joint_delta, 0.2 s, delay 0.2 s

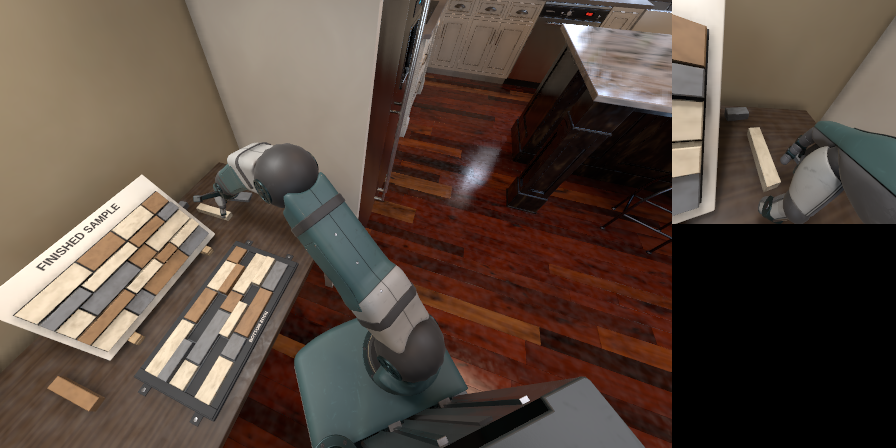R joints -26 49 82 9 28, 681 334 908, -3 30 -95, 100 7 -1, 32, tips 15 15 124, 15 79 125, 6 43 74. Torso joints 629. Base. Camera 10 148 1573, 57 -20 -80, -33 -94 0

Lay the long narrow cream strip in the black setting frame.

R519594340546548500t499499500i500501500m500500500
